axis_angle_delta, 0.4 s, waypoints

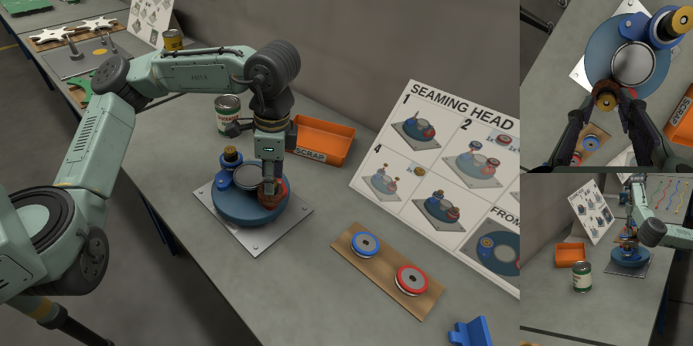R 608 -110 148, 0 0 -100, 80 59 0, 40. Base. Camera 300 -393 596, 49 50 -72, 70 -71 -2

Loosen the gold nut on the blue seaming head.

position: 0.0 0.0 0.0; rotation: 0.00 0.00 -1.00 54.0
